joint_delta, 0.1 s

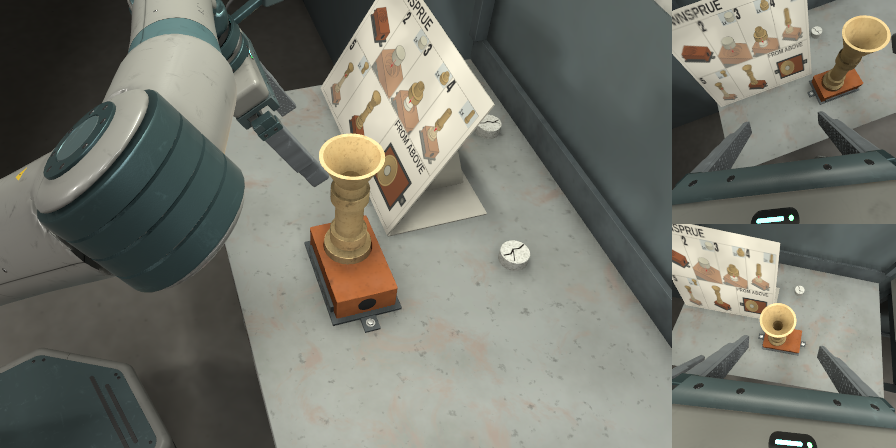R joints -33 136 54 130 94 -73 92, 540 -258 328, 48 -13 -87, -26 -97 0, 128. L joints 104 25 -86 120 -102 80 -113, 577 -13 255, 44 -25 -86, -50 -87 0, 124. Torso joints 646. Camera 194 -828 942, 38 53 -76, 83 -56 2

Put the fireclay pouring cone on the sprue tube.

done
